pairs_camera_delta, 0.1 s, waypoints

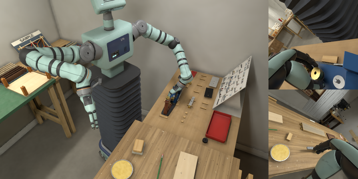R -178 129 900, 5 77 63, 29 60 -75, 81, tips 13 -10 103, 18 89 104, 3 90 105. L 293 66 1540, 5 77 64, 90 -31 30, 31, tips 12 -17 104, 20 -61 105, 6 -61 105. Base. Camera 1081, -5 -77 -63

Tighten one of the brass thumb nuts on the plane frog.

R: position x=+0 y=+0 z=+0 | L: position x=+0 y=+0 z=+1 rotation rx=-1.6 ry=-20.4 rz=-16.9 grip=-1 thumb thumb_x=+0 thumb_y=+0 thumb_z=+0 index index_x=+0 index_y=+0 index_z=+0 middle middle_x=+0 middle_y=-1 middle_z=+0 | base forward=+0 left=+0 turn_left=+0.0
